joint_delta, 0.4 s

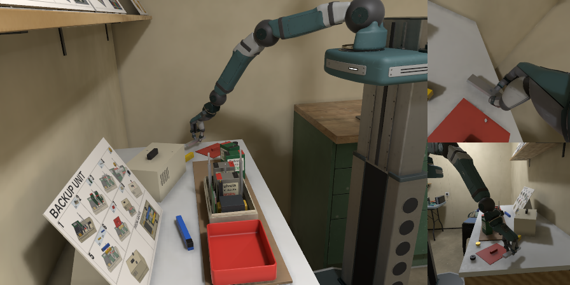R joints 49 92 52 -1 8, 527 -512 44, 7 5 -100, 56 -83 0, 7, tips 16 31 124, 16 61 125, 7 45 62. Torso joints 952. Camera 785 1007 587, -20 -92 -35, -97 23 -5

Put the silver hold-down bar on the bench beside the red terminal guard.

R506543435517499493t501511497i501489496m500500500
